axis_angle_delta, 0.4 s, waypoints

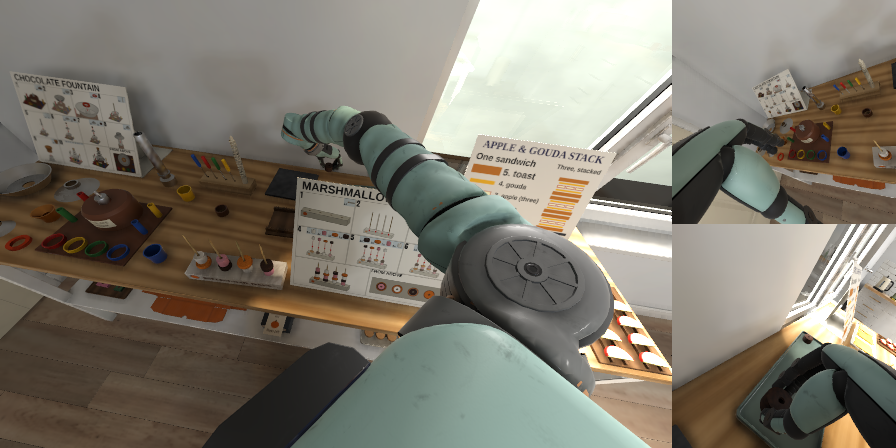R 614 -463 123, 25 -18 -95, -59 -81 0, 20, tips 13 22 104, 17 53 105, 3 55 105. L 415 145 519, 0 0 -100, -100 0 0, 81, tips 13 10 103, 18 -89 104, 3 -90 105. Base. Head -39 47. Camera 109 -51 607, 46 -43 -78, -62 -78 7

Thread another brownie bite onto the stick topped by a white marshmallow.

right position: 3.5 9.4 1.9; rotation: 0.00 -0.04 1.00 12.1; gripper: 0.5; thumb: 0.1 0.9 -0.2; index: 0.0 -0.5 -0.2; middle: 0.0 -0.4 -0.1
left position: 0.0 0.0 0.0; rotation: -0.90 -0.41 -0.17 0.1
base: 0.0 0.0 0.0
